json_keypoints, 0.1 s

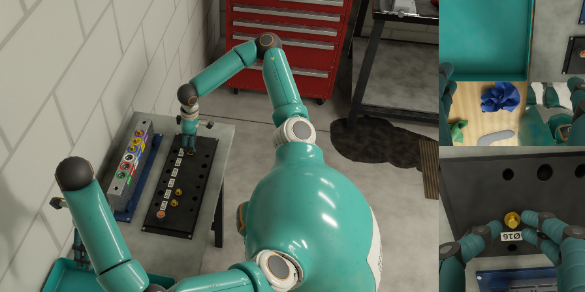R 423 -319 48, -1 3 -100, -6 100 3, 21, tips 0 -20 146, 12 18 147, -12 19 147. L 469 257 335, 0 0 -100, 0 -100 0, 126, tips 0 75 145, 12 -74 147, -12 -74 147. Base. Camera 42 757 1305, 17 -65 -74, -97 -24 -1
{"right": {"points": [423.9, -323.2, 167.4, 424.0, -339.9, 46.8, 421.7, -298.7, 48.2], "thumb": [0.0, -19.9, 145.5], "index": [11.5, 18.4, 146.6], "middle": [-11.5, 18.5, 146.7]}, "left": {"points": [468.8, 257.3, 455.0, 469.0, 184.0, 335.1, 468.9, 330.1, 334.9], "thumb": [0.0, 75.1, 145.4], "index": [11.5, -74.1, 146.5], "middle": [-11.5, -74.1, 146.5]}, "base": [0.0, 0.0, 0.000]}

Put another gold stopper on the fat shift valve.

{"right": {"points": [423.4, -322.6, 167.1, 424.1, -340.0, 46.6, 421.8, -298.9, 47.6], "thumb": [0.0, -19.4, 146.0], "index": [11.5, 18.1, 146.7], "middle": [-11.5, 18.9, 146.8]}, "left": {"points": [468.7, 257.1, 454.7, 468.9, 183.8, 334.8, 468.8, 329.9, 334.6]}, "base": [0.0, -0.1, 0.000]}
